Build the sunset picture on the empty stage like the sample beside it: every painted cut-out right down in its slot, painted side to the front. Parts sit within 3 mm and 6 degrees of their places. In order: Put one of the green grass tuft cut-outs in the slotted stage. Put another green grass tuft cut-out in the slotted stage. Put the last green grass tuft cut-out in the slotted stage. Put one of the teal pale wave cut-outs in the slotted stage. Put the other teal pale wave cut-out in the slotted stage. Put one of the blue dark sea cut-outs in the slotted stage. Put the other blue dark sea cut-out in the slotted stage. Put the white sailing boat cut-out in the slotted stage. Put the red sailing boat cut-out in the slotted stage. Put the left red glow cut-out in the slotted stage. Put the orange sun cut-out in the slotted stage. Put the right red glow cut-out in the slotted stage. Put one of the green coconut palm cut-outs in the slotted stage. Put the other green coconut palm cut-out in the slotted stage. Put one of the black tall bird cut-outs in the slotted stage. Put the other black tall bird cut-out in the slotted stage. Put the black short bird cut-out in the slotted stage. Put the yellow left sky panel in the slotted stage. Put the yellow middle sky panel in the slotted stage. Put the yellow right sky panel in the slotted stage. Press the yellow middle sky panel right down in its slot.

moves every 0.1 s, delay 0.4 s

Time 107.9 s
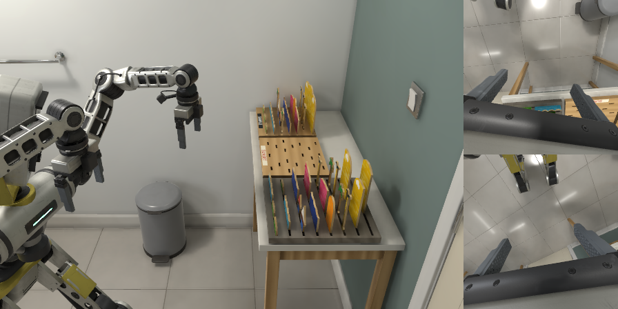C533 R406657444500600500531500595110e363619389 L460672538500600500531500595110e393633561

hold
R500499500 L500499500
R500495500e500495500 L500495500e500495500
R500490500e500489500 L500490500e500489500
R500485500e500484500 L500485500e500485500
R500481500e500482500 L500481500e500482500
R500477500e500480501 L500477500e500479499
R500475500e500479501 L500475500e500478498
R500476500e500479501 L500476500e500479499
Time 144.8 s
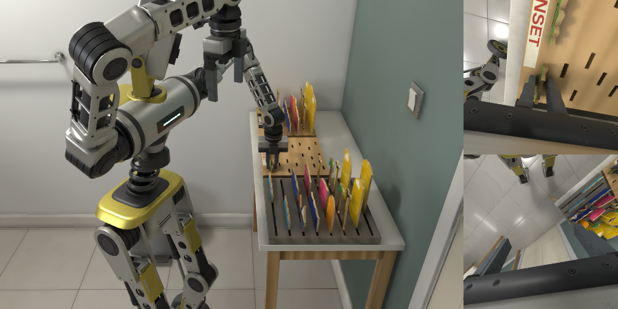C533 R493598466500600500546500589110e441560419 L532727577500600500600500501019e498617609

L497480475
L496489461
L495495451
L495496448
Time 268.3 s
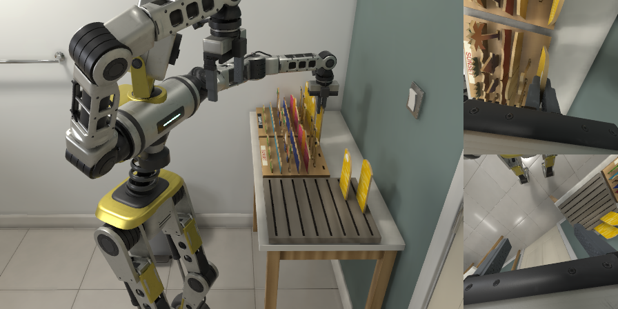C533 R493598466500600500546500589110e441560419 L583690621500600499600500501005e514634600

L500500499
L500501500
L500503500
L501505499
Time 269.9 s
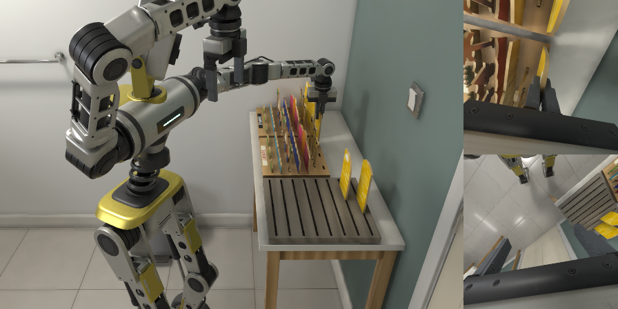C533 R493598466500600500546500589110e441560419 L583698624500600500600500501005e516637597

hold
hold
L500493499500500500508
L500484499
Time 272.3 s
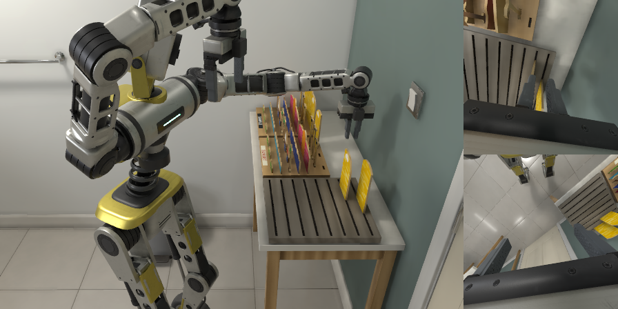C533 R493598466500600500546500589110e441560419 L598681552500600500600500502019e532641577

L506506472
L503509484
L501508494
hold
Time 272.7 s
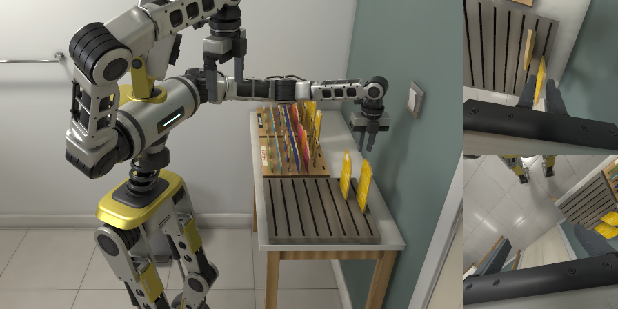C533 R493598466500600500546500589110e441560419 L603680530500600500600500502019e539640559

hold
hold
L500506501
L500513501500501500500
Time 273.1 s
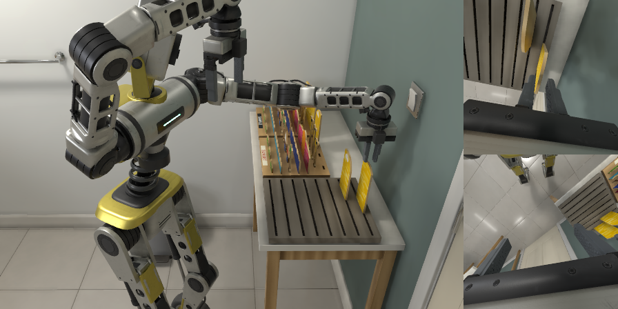C533 R493598466500600500546500589110e441560419 L605683521500600500600500502019e541640552

L500520500
L500524500
L500521500
L500514500
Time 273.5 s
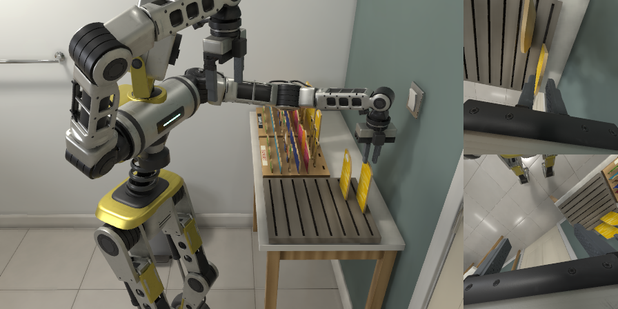C533 R493598466500600500546500589110e441560419 L605685521500600500600500502019e541641552

L500506500
hold
L500500500
L500500500500500500481
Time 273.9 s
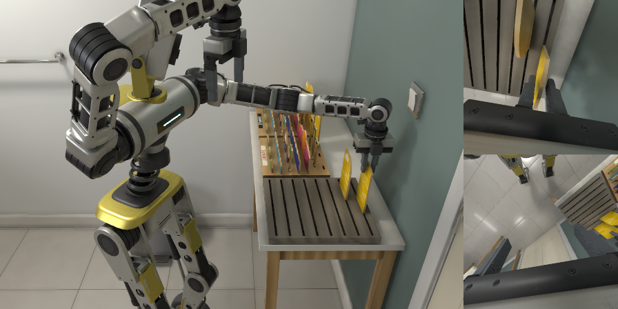C533 R493598466500600500546500589110e441560419 L605694521500600500600500501019e540645552

hold
hold
hold
L500496500
L500490500
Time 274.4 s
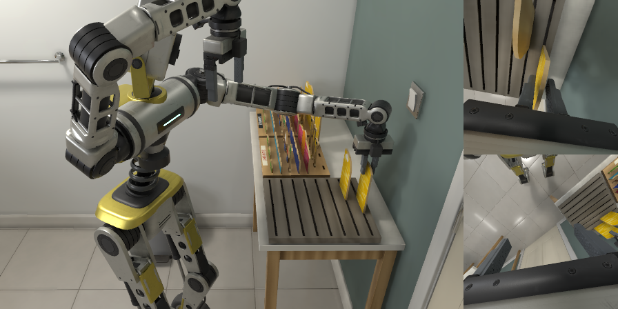C533 R493598466500600500546500589110e441560419 L605695521500600500600500501007e540645552

L500483501500499500500
L500477502
L500477510
L500482522
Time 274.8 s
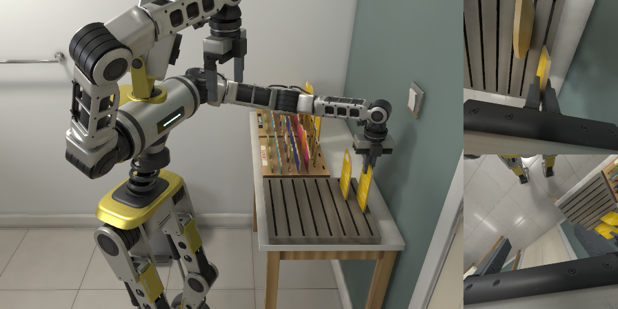C533 R493598466500600500546500589110e441560419 L605694521500600500600500501005e540645552

L501489536
L501496546e494495530
L501500552
L500500554
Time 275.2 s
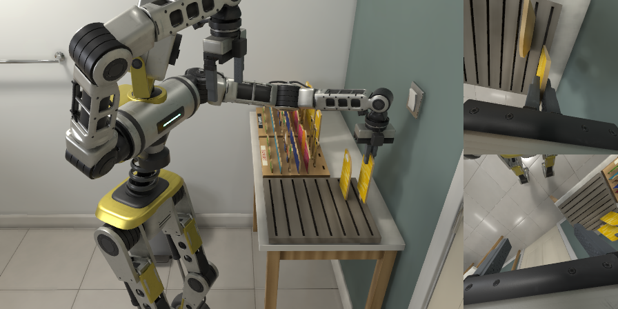C533 R493598466500600500546500589110e441560419 L605685525500600500600500502005e540642553

L500501554
L501501554
L497501553
L489501551
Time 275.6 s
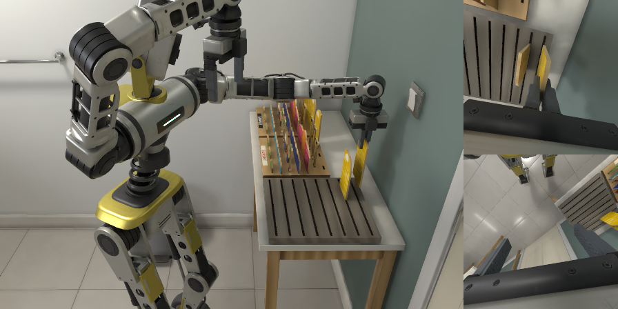C533 R493598466500600500546500589110e441560419 L605683545500600500600500502005e538640565

L481501549
L475501547
L472502545
L472502544
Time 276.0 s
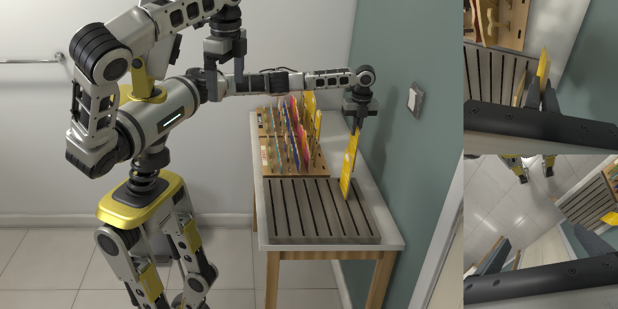C533 R493598466500600500546500589110e441560419 L603683568500600500600500502005e533639576

L475504539500501500500
L480507531
L486510521
L492511512
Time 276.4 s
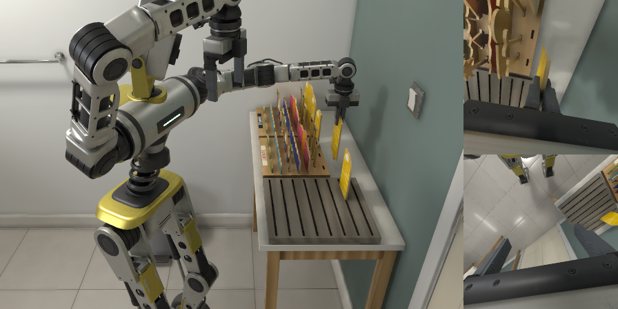C533 R493598466500600500546500589110e441560419 L592684588500600500600500502005e522637592

L496508505
hold
hold
hold
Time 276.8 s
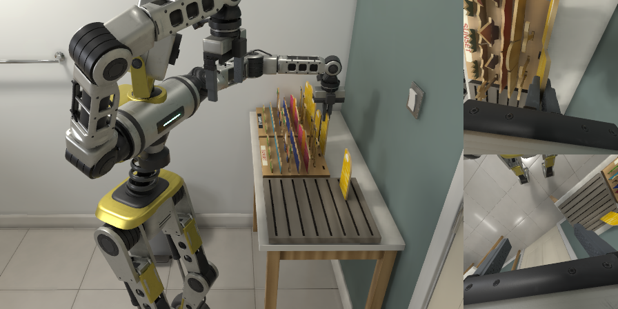C533 R493598466500600500546500589110e441560419 L584688600500600500600500501005e512632601

L500501500
L500503501
L500504501
L500505501
L500506500
L500506500
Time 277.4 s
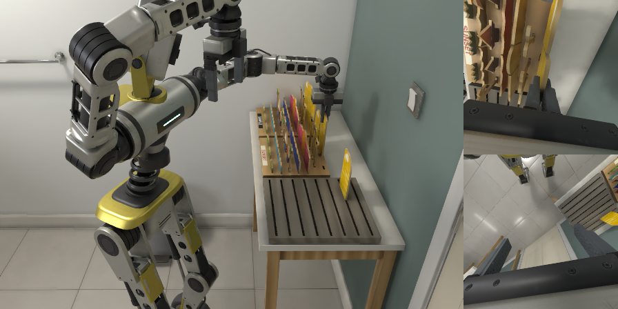C533 R493598466500600500546500589110e441560419 L583689601500600500600500501005e511631602

L500505500
L500505500
L500505500
L500505500
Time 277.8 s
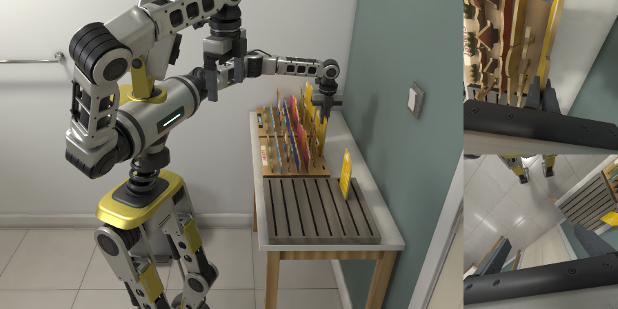C533 R493598466500600500546500589110e441560419 L583691601500600500600500501005e511632602

hold
L500501500500499500510
L500501500500499500506
L500500500500500500500
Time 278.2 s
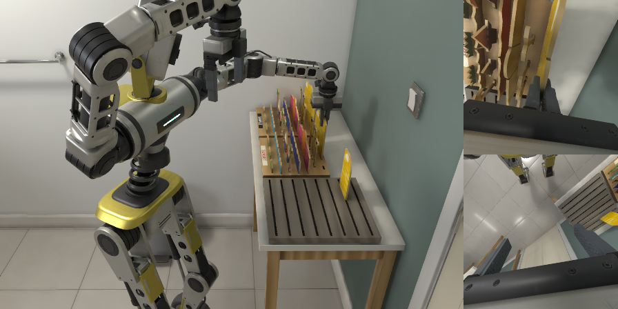C533 R493598466500600500546500589110e441560419 L583694601500600500600500501005e511632602

hold
hold
hold
hold
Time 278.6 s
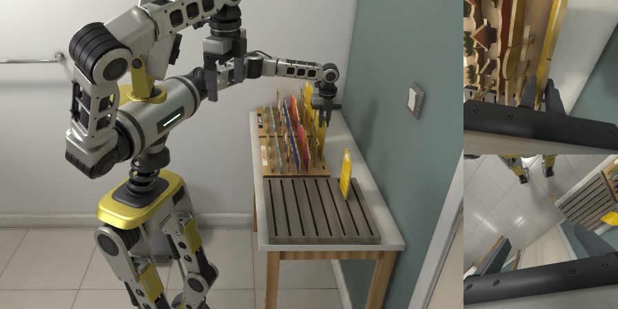C533 R493598466500600500546500589110e441560419 L583695601500600500600500502015e511632602

hold
L500494500500500500508
L500486499
L501475497
L501469494
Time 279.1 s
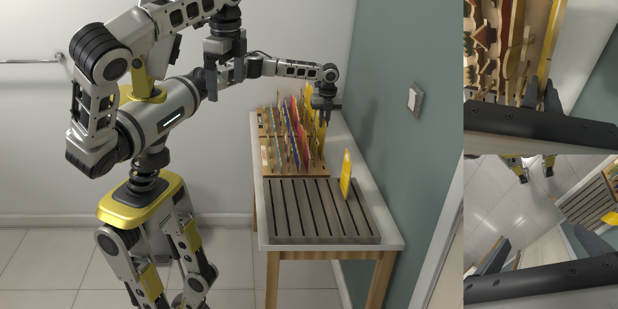C533 R493598466500600500546500589110e441560419 L583695601500600500600500501011e511632602

L502473485
L504482474
L506492461
L507499453e514510487
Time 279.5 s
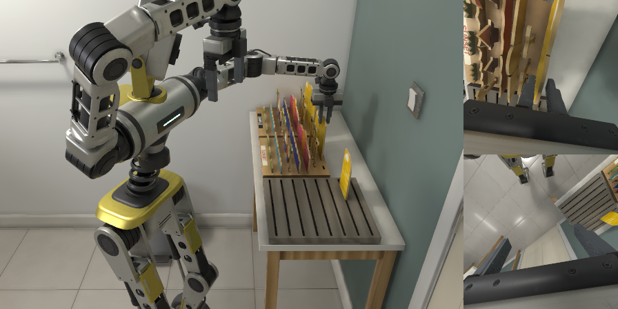C533 R493598466500600500546500589110e441560419 L583689600500600500600500501019e511631602

L508503449e518510483
L508503449
L508503448
L508504448
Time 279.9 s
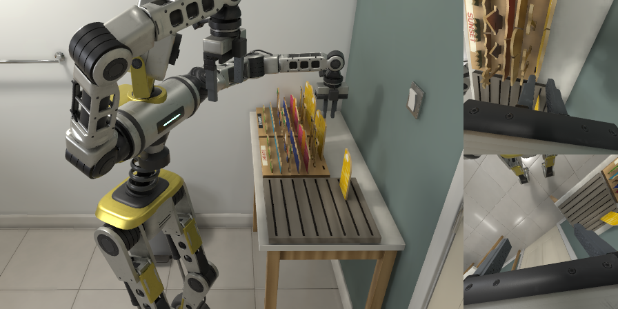C533 R493598466500600500546500589110e441560419 L585680590500600500600500501019e514633600

L508504448
L508503449
L507504455
L505506463
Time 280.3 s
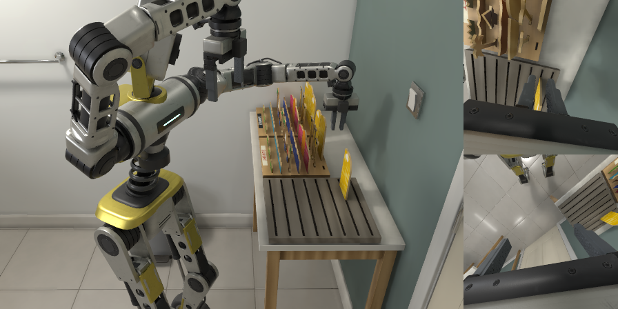C533 R493598466500600500546500589110e441560419 L589681568500600500600500501019e522638592

L503509476
L502511487
L501508495
hold
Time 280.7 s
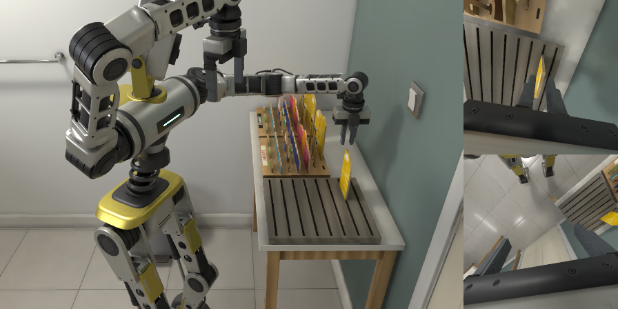C533 R493598466500600500546500589110e441560419 L593683546500600500600500501019e530642579

hold
L500500500
L500501500
L500506500
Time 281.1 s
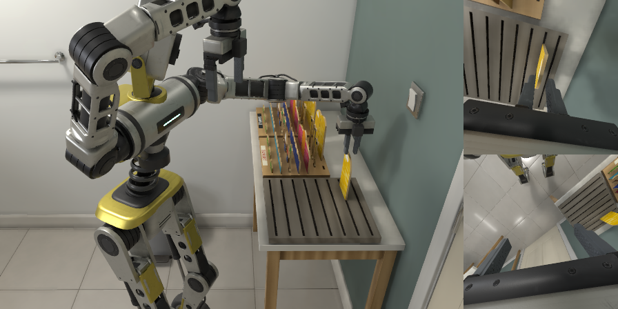C533 R493598466500600500546500589110e441560419 L594686539500600500600500501019e533645574

L499512501
L499520501
L500524500
L500521500
L500514500
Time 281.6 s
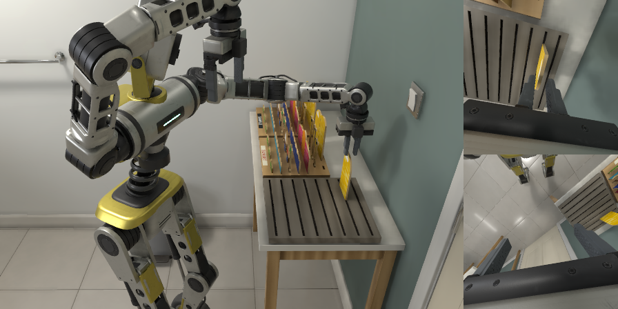C533 R493598466500600500546500589110e441560419 L594688539500600500600500501019e532645574

hold
hold
L500500500500500500480
hold
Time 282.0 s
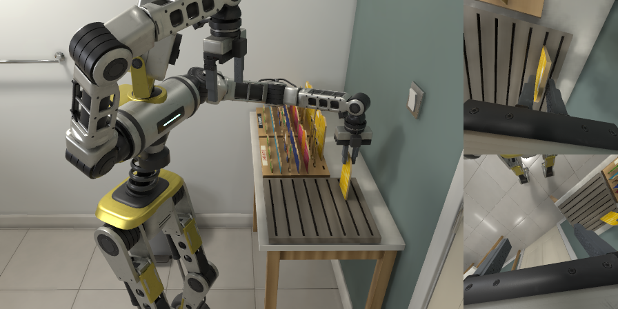C533 R493598466500600500546500589110e441560419 L594697539500600500600500501019e531648574

hold
hold
L501499500
L501493500
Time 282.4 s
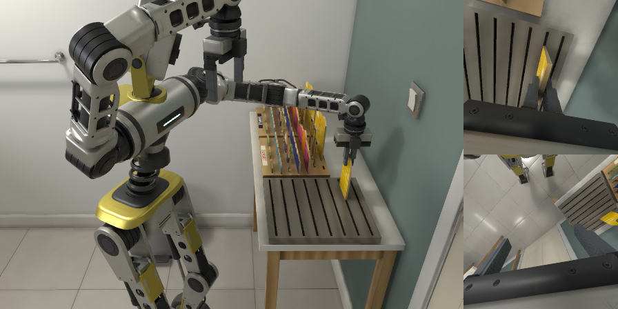C533 R493598466500600500546500589110e441560419 L594698539500600500600500501005e531649574

L500485500
L500477501
L499475504
L496479515
L493487528
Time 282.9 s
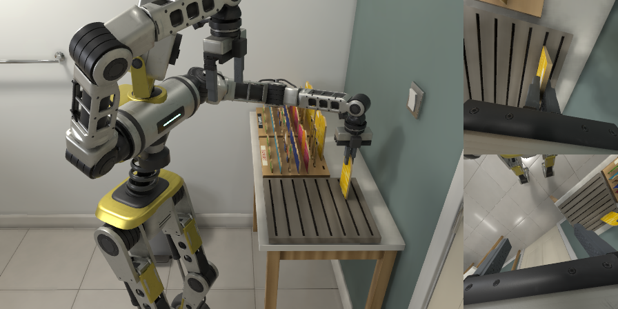C533 R493598466500600500546500589110e441560419 L594696539500600500600500501005e531648574

L490495541
L488500549
L487503553
L487505552
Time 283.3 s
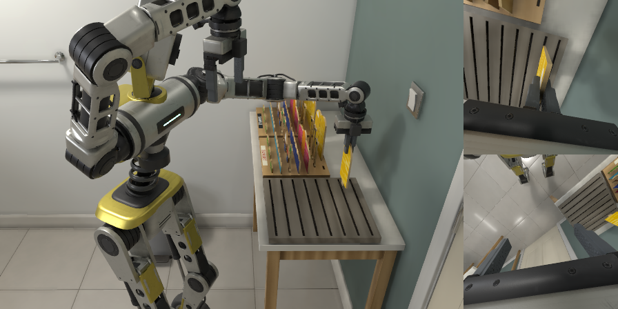C533 R493598466500600500546500589110e441560419 L593687543500600500600500501005e531645577

L489508543
L491510533
L495511521
L498511511
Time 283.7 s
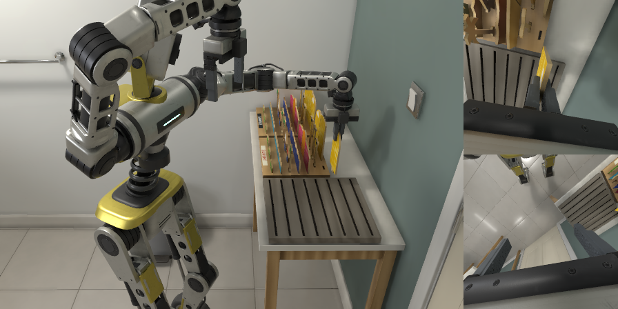C533 R493598466500600500546500589110e441560419 L587687565500600500600500501005e522641591

L499507504
hold
hold
hold
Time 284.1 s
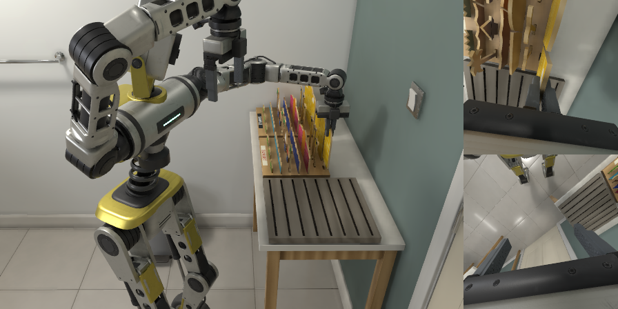C533 R493598466500600500546500589110e441560419 L584692577500600500600500501005e515636599

L500502500
L499503501
L499505501
L500505501
L500506500
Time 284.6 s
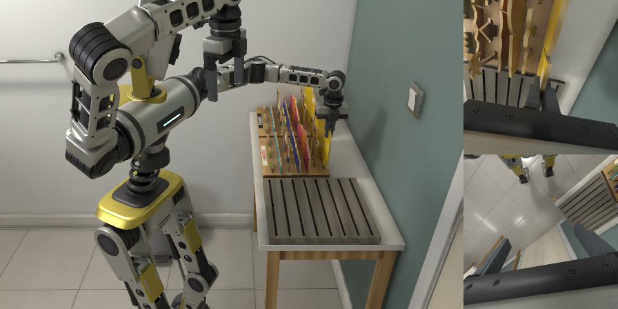C533 R493598466500600500546500589110e441560419 L583693578500600500600500501005e515636599

L500506500
L500505500
L500505500
L500506500
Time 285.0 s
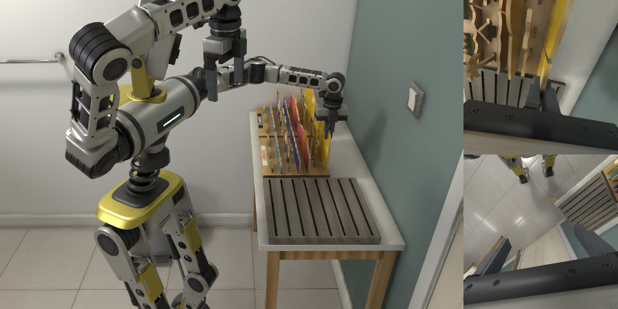C533 R493598466500600500546500589110e441560419 L583695578500600500600500501005e514637599

hold
L500501500500500500510
L500501499500500500506
hold
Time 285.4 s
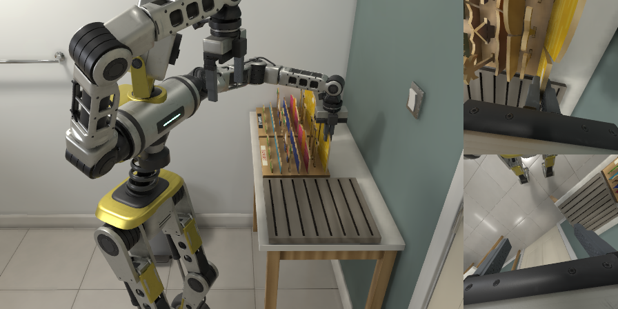C533 R493598466500600500546500589110e441560419 L583697578500600500600500501005e514637599

L500500500
hold
hold
hold
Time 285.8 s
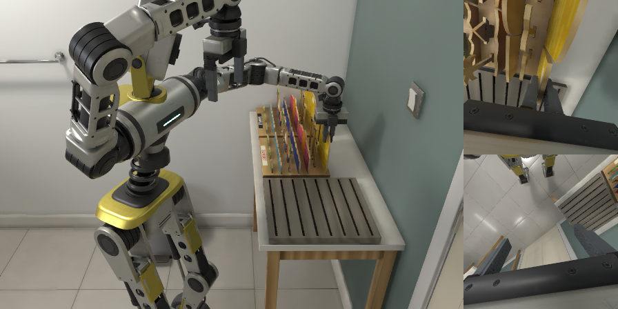C533 R493598466500600500546500589110e441560419 L583698578500600500600500501011e514638599

hold
L500493500500500500508
L500484500
L500472501
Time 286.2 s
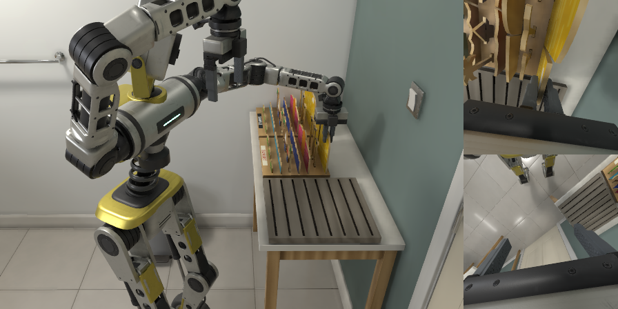C533 R493598466500600500546500589110e441560419 L583698578500600500600500501011e514638599

L497464502
L489463510
L479466520
L471469527
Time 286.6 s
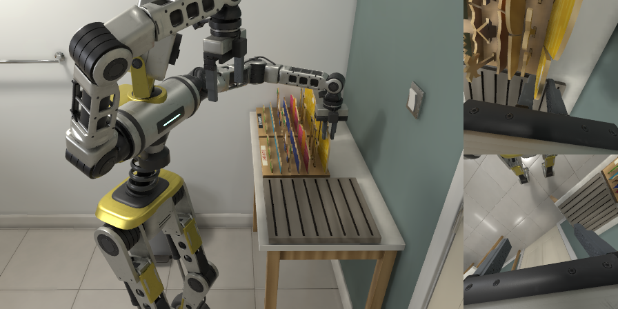C533 R493598466500600500546500589110e441560419 L583694578500600500600500501019e514637599

L466471531e464456520
L464472533e461459516
L465473533
L465473533
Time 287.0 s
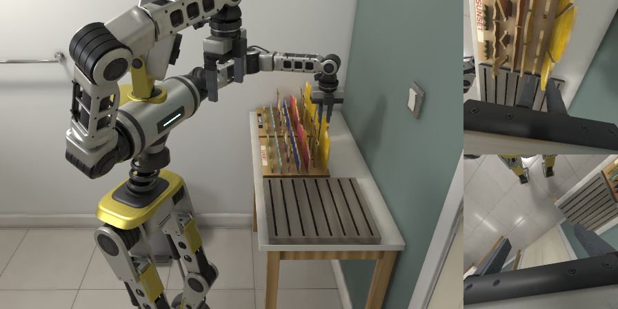C533 R493598466500600500546500589110e441560419 L577678584500600500600500501019e509629603

L465473532
L469476529
L474482524
L482493517
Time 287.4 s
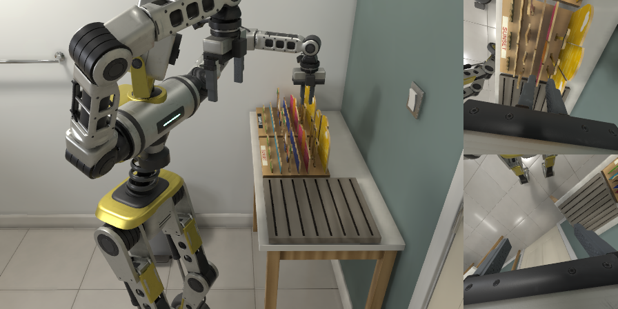C533 R493598466500600500546500589110e441560419 L561666597500600500600500501019e492611610

L489502510
L495505505
hold
hold
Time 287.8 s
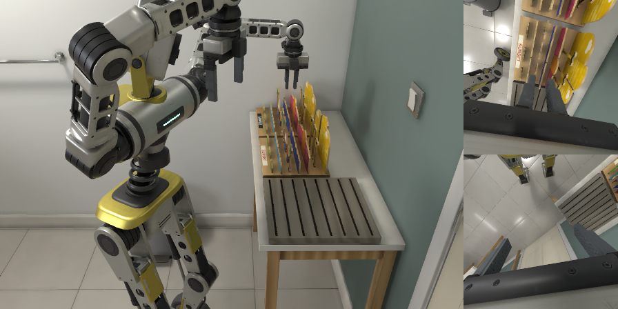C533 R493598466500600500546500589110e441560419 L548657609500600500600500501019e477602611

hold
L505497499
L512496497
L521504494
L530515492
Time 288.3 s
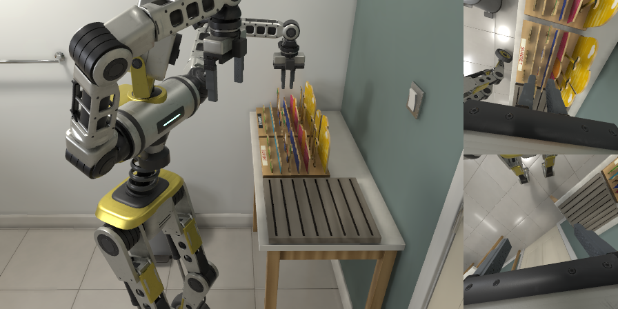C533 R493598466500600500546500589110e441560419 L546658611500600500600500501019e474602611

L539524489
L545528488
L547529488
L546529488
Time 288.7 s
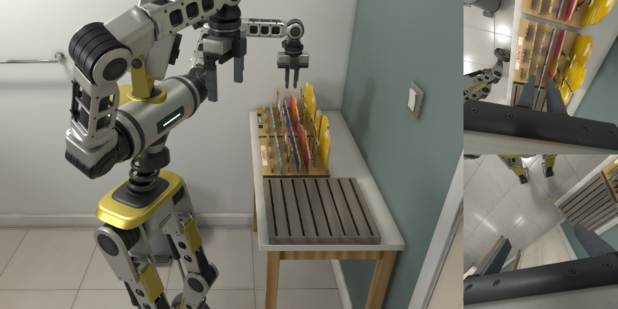C533 R493598466500600500546500589110e441560419 L551658609500600500600500501019e479603611

L541529488
L534527490
L523521494
L512516497
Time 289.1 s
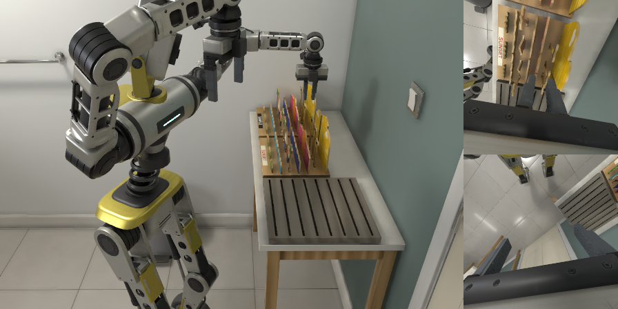C533 R493598466500600500546500589110e441560419 L570669605499600500600501501019e498616609

L504508500
L501503500
hold
hold
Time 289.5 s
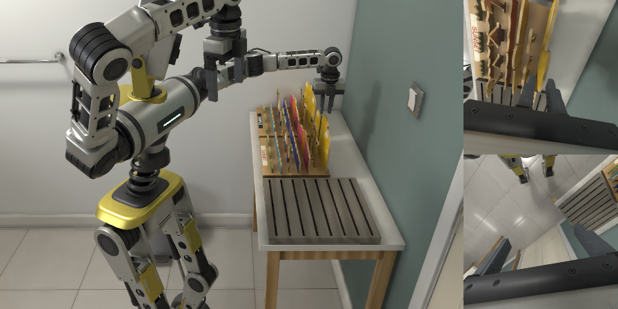C533 R493598466500600500546500589110e441560419 L584681601499600500600501501019e512632601

L500505501
L500512501
L498520500
L496525500
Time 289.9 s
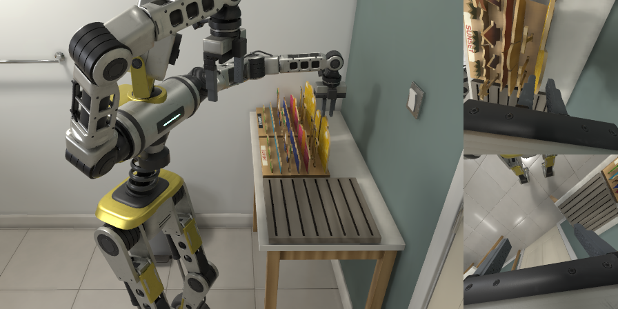C533 R493598466500600500546500589110e441560419 L585683601500600500600500501019e513633600

L495521500
L495513500
L497506500
hold
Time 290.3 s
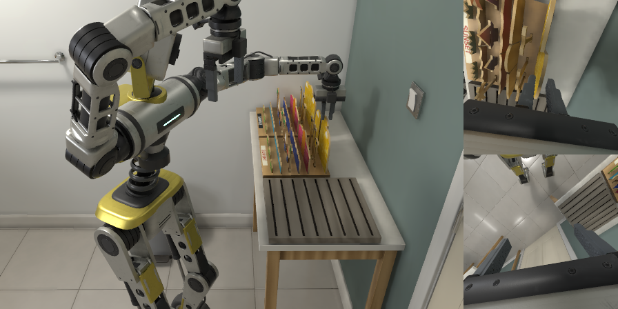C533 R493598466500600500546500589110e441560419 L585688601500600500600500501019e513634601

hold
L500500500500500500481
hold
hold
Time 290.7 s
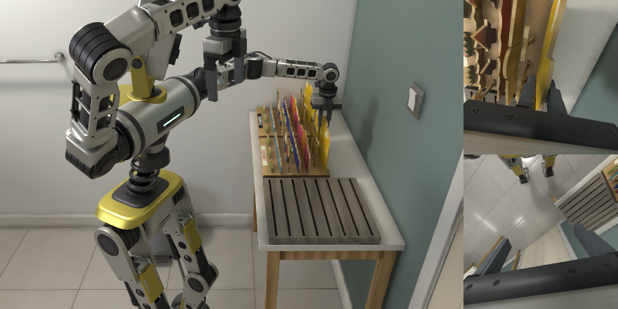C533 R493598466500600500546500589110e441560419 L583694601500600500600500501019e511633602

hold
L500500500500500500506
hold
hold
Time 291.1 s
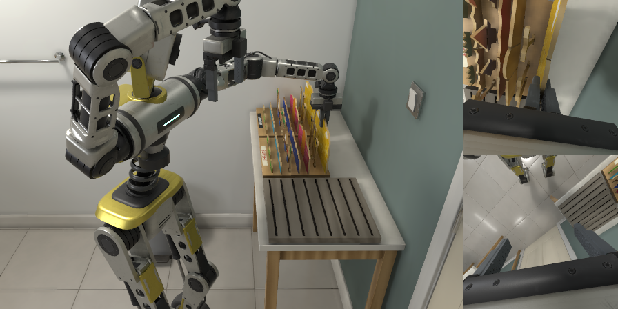C533 R493598466500600500546500589110e441560419 L583695601500600500600500501005e511633602

hold
hold
hold
hold
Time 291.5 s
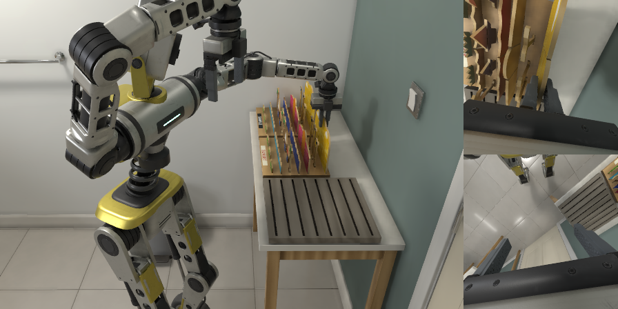C533 R493598466500600500546500589110e441560419 L583695601500600500600500501011e511633602

L500500500500500500508
hold
hold
hold
